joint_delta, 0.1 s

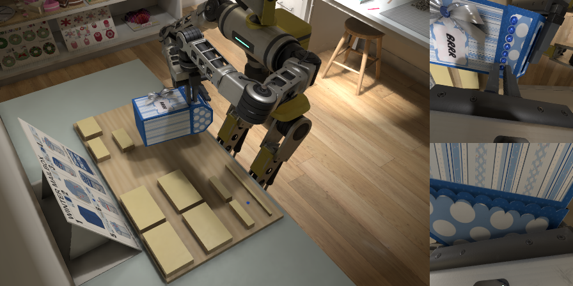R joints 26 50 -67 129 -45 9 -25, 295 32 140, 19 98 1, 38 -7 -92, 105. L joints 101 25 -81 114 -75 99 -11, 340 50 229, 0 1 -100, -98 19 0, 9. Torso joints 381. Base. Camera 854 924 1018, -41 -59 -70, -83 56 2

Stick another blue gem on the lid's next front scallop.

R500500500500500500499465 L496501500501499496500515 B500500500
